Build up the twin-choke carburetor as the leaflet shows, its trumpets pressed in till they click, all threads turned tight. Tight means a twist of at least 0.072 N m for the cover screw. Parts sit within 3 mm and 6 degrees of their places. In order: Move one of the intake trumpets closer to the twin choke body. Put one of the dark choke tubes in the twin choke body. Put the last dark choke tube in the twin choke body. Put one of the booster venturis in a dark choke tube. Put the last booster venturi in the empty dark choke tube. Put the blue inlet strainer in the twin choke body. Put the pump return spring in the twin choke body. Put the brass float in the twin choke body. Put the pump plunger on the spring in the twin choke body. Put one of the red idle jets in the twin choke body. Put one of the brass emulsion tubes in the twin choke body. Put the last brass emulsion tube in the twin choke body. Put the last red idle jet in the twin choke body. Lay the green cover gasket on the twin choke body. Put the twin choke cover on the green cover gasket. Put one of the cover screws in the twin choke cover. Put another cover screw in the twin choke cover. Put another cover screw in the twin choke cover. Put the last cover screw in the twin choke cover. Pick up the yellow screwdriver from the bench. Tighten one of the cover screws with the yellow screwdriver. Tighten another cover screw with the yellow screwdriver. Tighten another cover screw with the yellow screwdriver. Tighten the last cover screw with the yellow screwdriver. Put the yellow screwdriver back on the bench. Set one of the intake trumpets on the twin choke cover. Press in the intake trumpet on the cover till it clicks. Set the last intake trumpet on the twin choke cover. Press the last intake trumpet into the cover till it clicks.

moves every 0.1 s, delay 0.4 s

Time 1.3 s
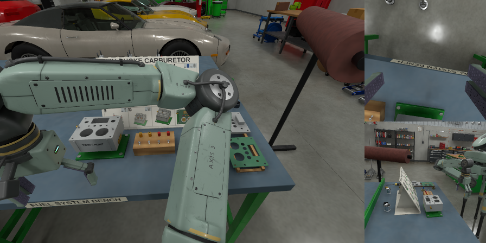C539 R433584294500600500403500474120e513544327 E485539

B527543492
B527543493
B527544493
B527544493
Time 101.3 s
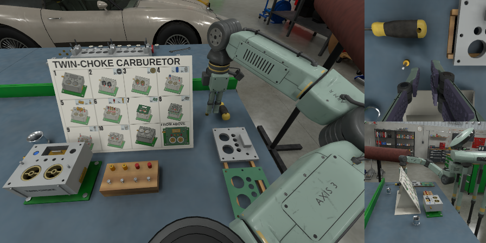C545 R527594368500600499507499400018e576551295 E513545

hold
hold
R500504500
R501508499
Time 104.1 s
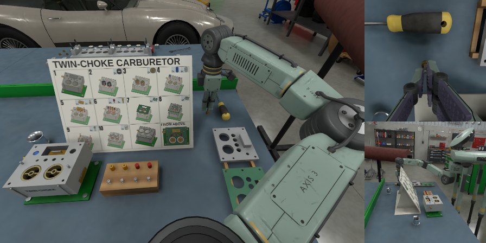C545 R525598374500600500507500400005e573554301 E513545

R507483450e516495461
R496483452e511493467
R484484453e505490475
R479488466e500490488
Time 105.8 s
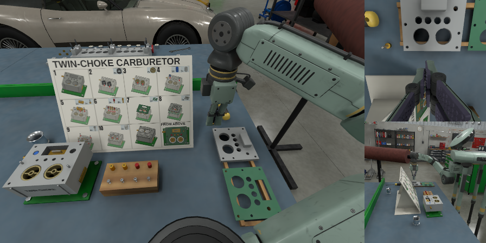C545 R524584339500600500507500400007e584546277 E513545

R505514529
R503513520
R502512512
R501509505
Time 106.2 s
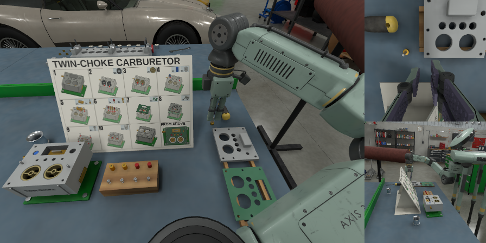C545 R527589354500600499507499400018e581549286 E513545

hold
hold
hold
hold
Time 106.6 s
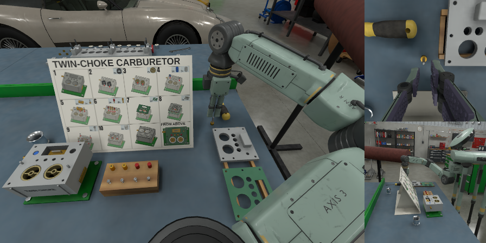C545 R528595361500600499507499400018e580552290 E513545

hold
R501500500
hold
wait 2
R500504500
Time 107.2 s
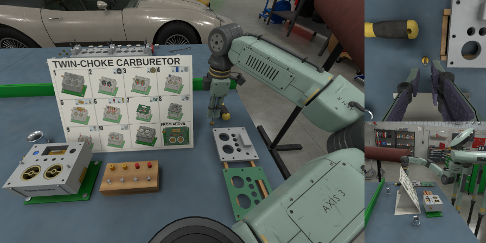C545 R528595362500600500507500400018e580552290 E513545

R501508500
R501512500e502503498
R500513500
R500511500
R500509500
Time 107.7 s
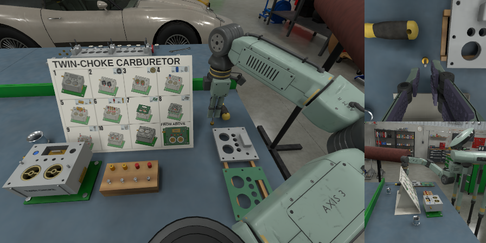C545 R528596362500600500507500400018e580553290 E513545

hold
hold
R500500500
R500500500500500500482
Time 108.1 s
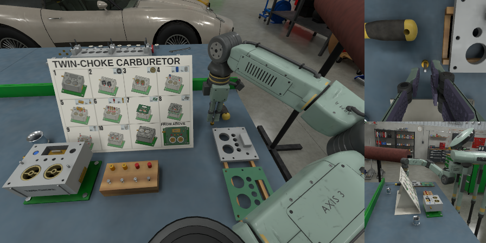C545 R528601362500600500507500400018e581555290 E513545

hold
hold
hold
hold
hold
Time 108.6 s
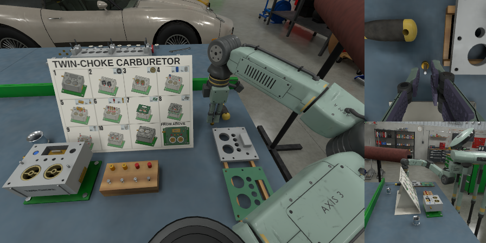C545 R528602362500600500507500400017e581555290 E513545

hold
hold
hold
hold
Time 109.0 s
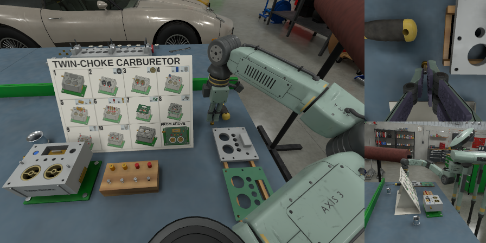C545 R528602362500600500507500400005e581555290 E513545

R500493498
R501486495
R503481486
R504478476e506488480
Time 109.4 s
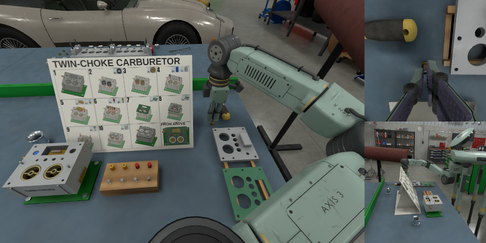C545 R528602362500600500507500400005e581555290 E513545

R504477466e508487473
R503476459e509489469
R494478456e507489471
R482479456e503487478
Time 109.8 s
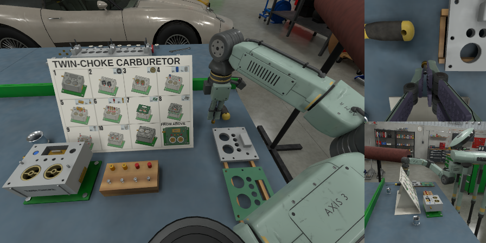C545 R529596357500600500507500400005e582552285 E513545

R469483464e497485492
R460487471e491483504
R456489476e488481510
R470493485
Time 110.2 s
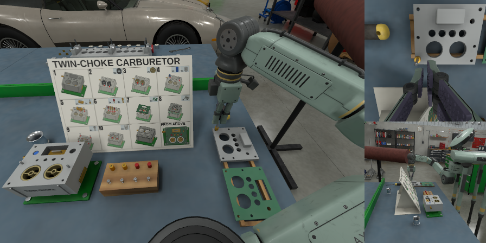C545 R529587342500600501507501400004e585548275 E513545

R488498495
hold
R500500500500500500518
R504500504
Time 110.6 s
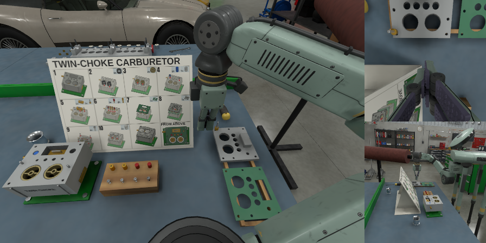C545 R512580328501600501507501400000e581539274 E513545

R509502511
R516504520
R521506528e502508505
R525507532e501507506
